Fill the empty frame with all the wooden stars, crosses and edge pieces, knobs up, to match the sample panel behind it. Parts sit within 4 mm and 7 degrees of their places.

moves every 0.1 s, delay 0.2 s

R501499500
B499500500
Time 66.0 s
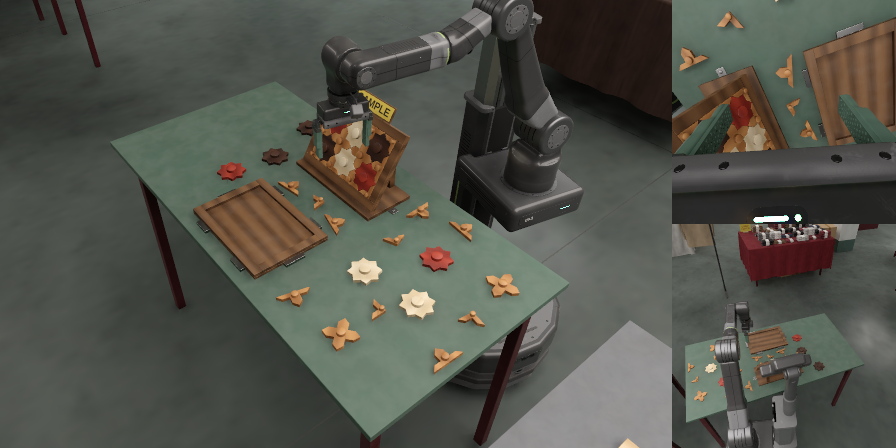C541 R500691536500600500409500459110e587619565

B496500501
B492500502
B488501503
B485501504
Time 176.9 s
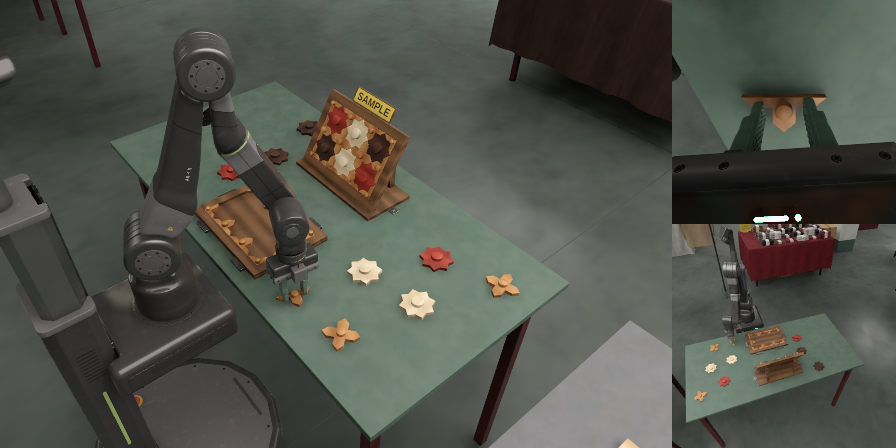C541 R472755479500600500587500549017e438611487

hold
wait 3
R499487500
R498475503
R491469514500499500500
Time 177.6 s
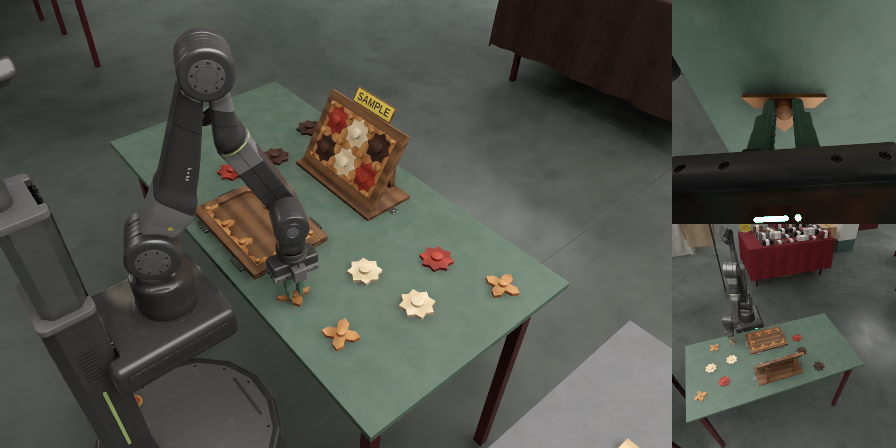C541 R472753479500600500587500549016e436610486

R485470527500498500500
R480478537500497500500
R476488543500496500500
R475495547501496501500
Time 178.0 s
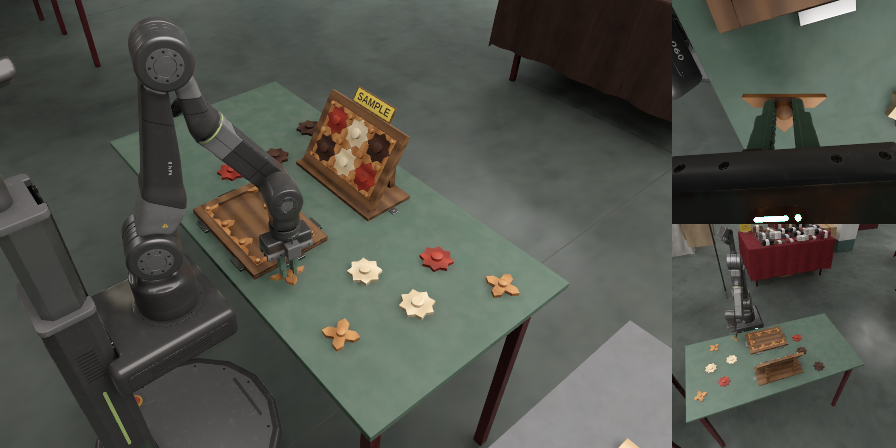C541 R465741492501600499586500552016e417604485

R475499548501496501500
R475501547501496501500
R475500547501496500500
R475500548501496500500
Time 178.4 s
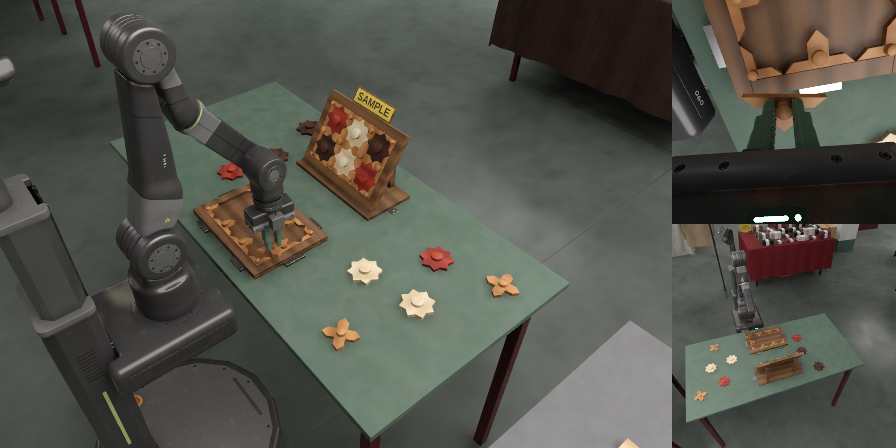C541 R455740509500600499583500556016e410603488

R474501548501496501500
R475501547501496501500
R475500547501496501500
R475500548501496501500
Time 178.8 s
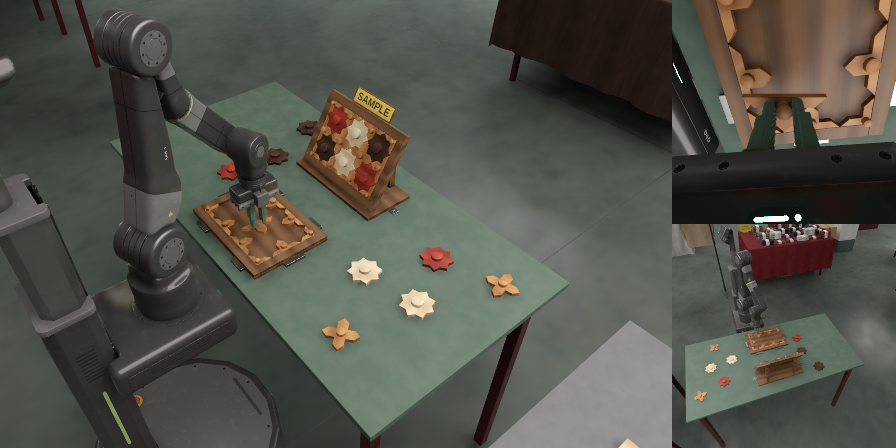C541 R442740532501600500579500561016e407604495

R475501548500496501500
R475502547500496501500
R476505546501496501500
R478510543501496500500
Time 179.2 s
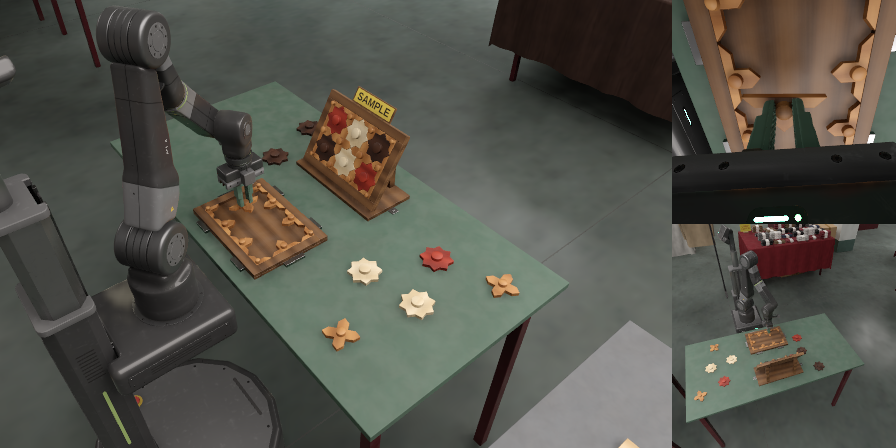C541 R432740550500600499575500566016e404606505

R481516536501497500500
R488519522501498501500
R496518509
R500511502
